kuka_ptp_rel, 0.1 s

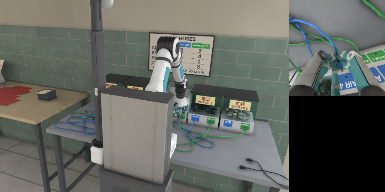R joints 3 26 109 2 33 -22, 616 -23 99, 20 0 -98, 93 31 19, 11, tips 0 -11 145, 13 -2 145, 12 10 146, -13 7 145, -5 -2 141. Torso joints 619. Base. Camera -824 -307 751, 88 34 -34, 37 -93 2

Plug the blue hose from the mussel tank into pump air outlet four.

PTP_REL {A1 -0.02, A2 0.35, A3 -0.39, A4 -0.01, A5 0.03, A6 0.03}
GRIP(0.0)
